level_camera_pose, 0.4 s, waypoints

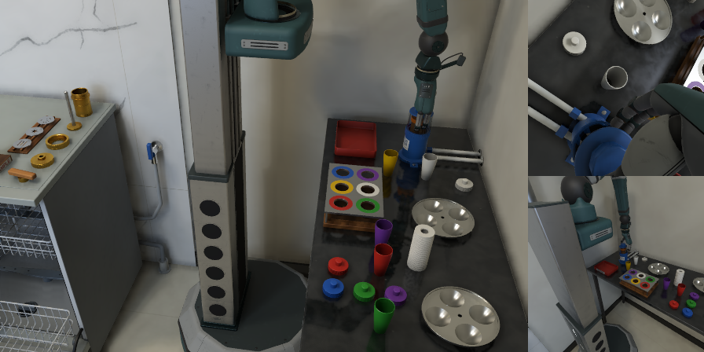R 472 745 1350, 16 80 58, -23 60 -77, 66, tips 17 6 125, 21 86 125, 4 88 125. Camera 1766, 0 58 81, 100 0 0
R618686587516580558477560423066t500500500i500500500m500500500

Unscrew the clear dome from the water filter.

R620687589463580547550560437050t496520498i500488500m500491499
